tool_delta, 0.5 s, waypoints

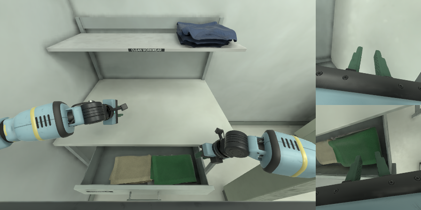R 214 569 239, -30 94 18, 95 30 1, 31. L -202 442 426, 14 69 71, 3 71 -70, 28. Base. Head 0 43. Camera 1415, 0 68 73, 100 0 0

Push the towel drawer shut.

R536482444496500499500 L500500500500500500500 B500500500
